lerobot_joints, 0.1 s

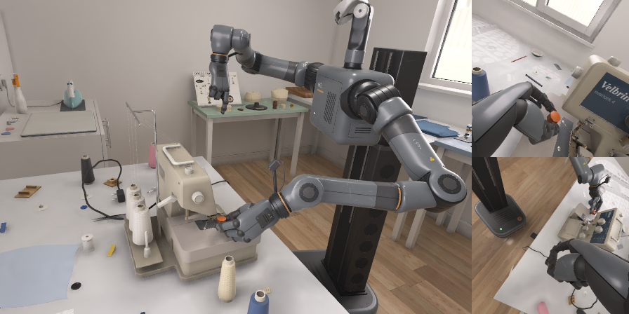R joints 83 52 -53 108 97 -101 -30, 521 -89 1073, 22 -52 -83, -16 82 -55, 0, tips 35 77 95, 30 110 121, 6 40 65, -13 38 60. L joints -24 52 6 120 30 -36 103, 531 421 867, 62 -57 -54, -57 -80 19, 6, tips 16 -30 123, 25 -60 125, 6 -45 64, -14 -43 57. Torso joints 595. Base. Camera 605 1051 1312, -14 -91 -38, -99 12 6
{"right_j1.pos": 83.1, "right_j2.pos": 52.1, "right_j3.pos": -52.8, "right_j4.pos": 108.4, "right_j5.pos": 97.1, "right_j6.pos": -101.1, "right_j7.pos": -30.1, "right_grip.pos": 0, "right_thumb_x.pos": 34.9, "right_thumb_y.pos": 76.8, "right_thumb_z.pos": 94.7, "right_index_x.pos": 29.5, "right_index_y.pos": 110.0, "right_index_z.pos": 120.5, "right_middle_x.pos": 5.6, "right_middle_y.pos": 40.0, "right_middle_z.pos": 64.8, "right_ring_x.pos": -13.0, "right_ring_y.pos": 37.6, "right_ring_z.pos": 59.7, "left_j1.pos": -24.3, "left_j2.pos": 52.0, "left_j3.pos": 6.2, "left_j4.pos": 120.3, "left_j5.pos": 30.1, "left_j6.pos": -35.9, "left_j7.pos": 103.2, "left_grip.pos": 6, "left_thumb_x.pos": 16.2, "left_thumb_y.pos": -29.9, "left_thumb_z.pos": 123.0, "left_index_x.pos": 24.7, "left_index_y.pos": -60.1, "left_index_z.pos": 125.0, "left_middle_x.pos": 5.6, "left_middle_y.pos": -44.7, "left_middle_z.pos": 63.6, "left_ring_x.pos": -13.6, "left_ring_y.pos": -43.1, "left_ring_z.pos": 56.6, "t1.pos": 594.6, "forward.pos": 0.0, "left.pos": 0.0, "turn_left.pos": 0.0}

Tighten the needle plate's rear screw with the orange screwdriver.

{"right_j1.pos": 83.1, "right_j2.pos": 52.1, "right_j3.pos": -52.8, "right_j4.pos": 108.4, "right_j5.pos": 97.1, "right_j6.pos": -101.1, "right_j7.pos": -30.1, "right_grip.pos": 0, "right_thumb_x.pos": 34.9, "right_thumb_y.pos": 76.7, "right_thumb_z.pos": 94.3, "right_index_x.pos": 29.4, "right_index_y.pos": 109.6, "right_index_z.pos": 120.6, "right_middle_x.pos": 5.6, "right_middle_y.pos": 40.0, "right_middle_z.pos": 64.7, "right_ring_x.pos": -12.8, "right_ring_y.pos": 37.7, "right_ring_z.pos": 59.6, "left_j1.pos": -24.2, "left_j2.pos": 52.1, "left_j3.pos": 6.1, "left_j4.pos": 120.1, "left_j5.pos": 30.4, "left_j6.pos": -35.6, "left_j7.pos": 103.0, "left_grip.pos": 0, "left_thumb_x.pos": 22.3, "left_thumb_y.pos": -53.1, "left_thumb_z.pos": 114.9, "left_index_x.pos": 22.7, "left_index_y.pos": -36.2, "left_index_z.pos": 114.1, "left_middle_x.pos": 5.6, "left_middle_y.pos": -44.7, "left_middle_z.pos": 63.6, "left_ring_x.pos": -13.5, "left_ring_y.pos": -43.2, "left_ring_z.pos": 56.6, "t1.pos": 594.6, "forward.pos": 0.0, "left.pos": 0.0, "turn_left.pos": 0.0}
